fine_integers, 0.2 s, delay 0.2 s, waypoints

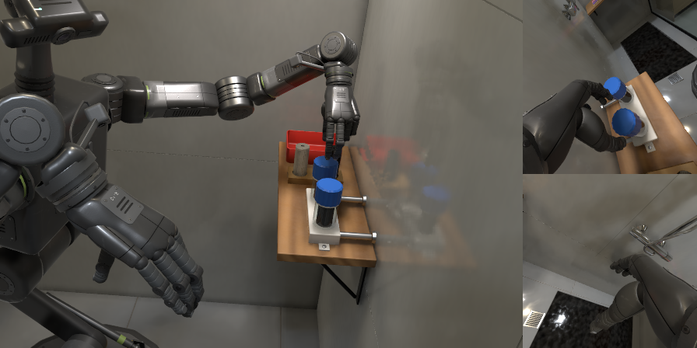R 401 -340 275, 0 0 -100, 100 0 0, 96, tips 15 -12 123, 21 106 124, 4 106 125, -13 107 122, -28 104 102. L 585 276 180, 0 0 -100, -24 97 1, 72, tips 15 -3 124, 24 -90 126, 6 -90 125, -10 -40 66, -22 -39 59. Base. Camera 593 -729 688, -14 85 -52, 98 19 6
40096,-34011,27513,-22210,-22188,12,9600,1494,-1202,12307,2111,10564,12424,395,10632,12533,-1254,10667,12163,-2814,10435,10223,58544,27649,17965,3759,-31151,-74,7224,1520,-307,12412,2380,-9038,12561,581,-9025,12531,-1011,-4005,6615,-2168,-3937,5947,0,0,0

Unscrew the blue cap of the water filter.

40071,-33955,27533,-22216,-22196,4,9600,1492,-1200,12307,2112,10562,12425,393,10631,12533,-1256,10666,12164,-2815,10434,10224,58720,27674,14062,-571,-31360,-46,7201,1515,-341,12414,2382,-9017,12563,583,-9004,12529,-1022,-4021,6629,-2131,-3929,5859,-18,-88,-7
